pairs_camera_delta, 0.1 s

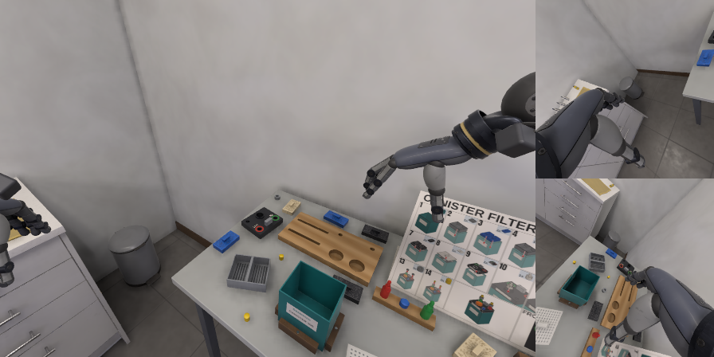R 245 46 428, 0 86 51, -77 -32 55, 96, tips 15 -12 123, 21 106 124, 4 106 125, -13 107 122, -28 104 102. L -424 126 407, 0 86 51, 32 48 -81, 96, tips 15 12 123, 21 -106 124, 4 -106 125, -13 -107 122, -28 -104 102. Base. Head -19 31. Camera 642, 0 -86 -51

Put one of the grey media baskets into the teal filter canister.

R: position x=+0 y=+0 z=-1 thumb thumb_x=+0 thumb_y=+0 thumb_z=+0 index index_x=+0 index_y=+0 index_z=+0 ring ring_x=+0 ring_y=+0 ring_z=+0 | L: position x=+0 y=+0 z=-1 rotation rx=+0.1 ry=+0.0 rz=+0.0 | base forward=+0 left=+0 turn_left=-6.9
